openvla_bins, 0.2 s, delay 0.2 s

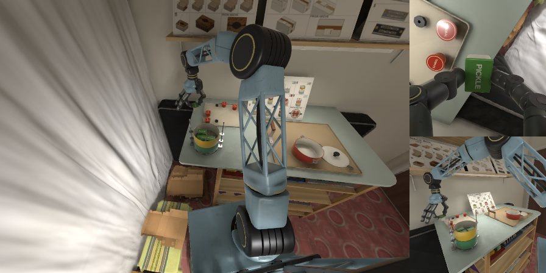R -65 -222 921, 3 67 75, -95 26 -19, 33, tips 0 -29 176, 30 120 160, 0 28 178, -30 118 161. Base. Camera 696, 0 -67 -74

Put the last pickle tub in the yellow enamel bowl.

132 131 106 131 145 151 31 128 128 128 128 128 128 128 128 128 128 128 128 128 128 128
